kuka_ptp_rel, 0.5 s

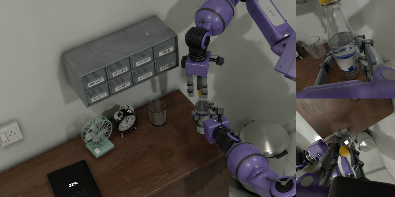R joints 82 127 -44 124 118 -83 73, 411 -386 225, 0 0 -100, -72 -70 0, 29. L joints 109 26 -91 100 -51 -1 -54, 400 -379 96, -16 -95 -25, -99 17 0, 55. Torso joints 348. Camera 1178 763 1540, -31 -65 -70, -86 50 -8

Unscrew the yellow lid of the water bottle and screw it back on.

R: PTP_REL {A1 5.93, A2 -3.16, A3 -2.74, A4 0.73, A5 -1.44, A6 -3.06, A7 -54.70}
R: GRIP(20.3)
L: PTP_REL {A1 0.22, A2 0.03, A3 -0.08, A4 0.06, A5 0.08, A6 -0.08, A7 0.09}
L: GRIP(51.1)
SET_torso({t1 -0.9})
